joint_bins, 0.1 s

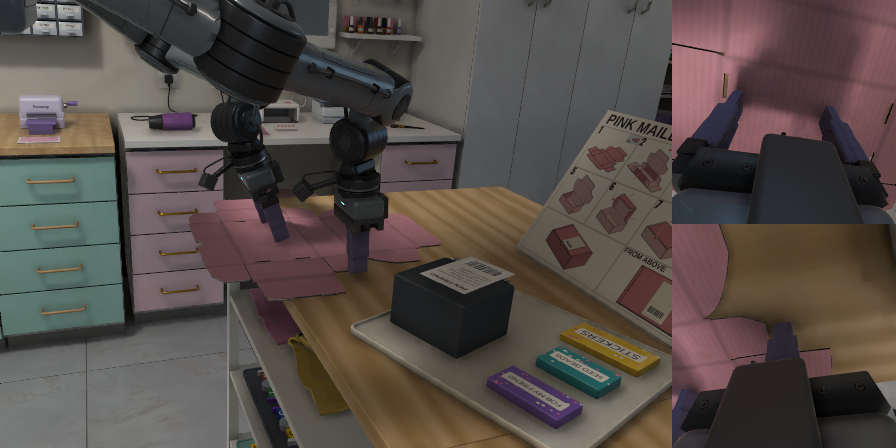R joints 61 27 -78 69 -75 -25 126, 547 -190 882, 7 -1 -100, -2 -100 0, 0. L joints 53 18 -82 89 -71 -53 147, 467 33 879, 35 -1 -94, -2 -100 0, 93. Torso joints 531. Base. Camera 162 -1034 1276, 35 87 -33, 93 -36 6

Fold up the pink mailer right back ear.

128 124 128 123 128 129 127 0 128 128 128 128 128 128 128 255 128 128 128 128
